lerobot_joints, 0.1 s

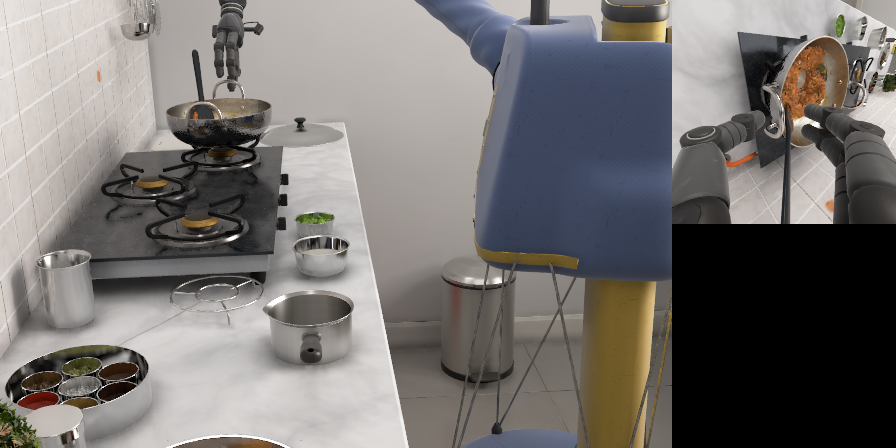R joints 128 44 -124 76 -72 63 30, 844 -329 267, -10 61 -78, -10 78 62, 50, tips 0 -37 177, 15 35 178, -15 35 178. Torso joints 526. Base. Camera 43 1925 658, 22 -92 -32, -98 -22 -4
{"j1.pos": 127.6, "j2.pos": 44.0, "j3.pos": -124.0, "j4.pos": 75.7, "j5.pos": -72.1, "j6.pos": 62.6, "j7.pos": 29.6, "grip.pos": 33, "thumb_x.pos": 0.0, "thumb_y.pos": -36.9, "thumb_z.pos": 176.5, "index_x.pos": 15.2, "index_y.pos": 35.3, "index_z.pos": 178.0, "middle_x.pos": -15.2, "middle_y.pos": 35.5, "middle_z.pos": 178.2, "t1.pos": 526.4, "forward.pos": 0.0, "left.pos": 0.0, "turn_left.pos": 0.0}

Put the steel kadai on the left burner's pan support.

{"j1.pos": 125.2, "j2.pos": 45.7, "j3.pos": -120.9, "j4.pos": 78.5, "j5.pos": -69.9, "j6.pos": 59.5, "j7.pos": 32.9, "grip.pos": 33, "thumb_x.pos": 0.0, "thumb_y.pos": -36.6, "thumb_z.pos": 177.2, "index_x.pos": 15.2, "index_y.pos": 35.6, "index_z.pos": 178.1, "middle_x.pos": -15.2, "middle_y.pos": 35.3, "middle_z.pos": 178.4, "t1.pos": 526.5, "forward.pos": -0.1, "left.pos": -0.1, "turn_left.pos": 0.0}
